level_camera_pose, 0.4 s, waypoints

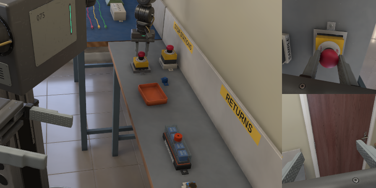R -115 366 405, 99 7 -15, -14 -17 -98, 110. L 51 779 1509, 0 100 0, -100 0 -8, 35. Camera 1724, 4 56 83, 100 -6 0
R471592351599507485486483402110 L513695627500600500400500492035

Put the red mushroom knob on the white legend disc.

R471591351 L513695627500600500448500414047
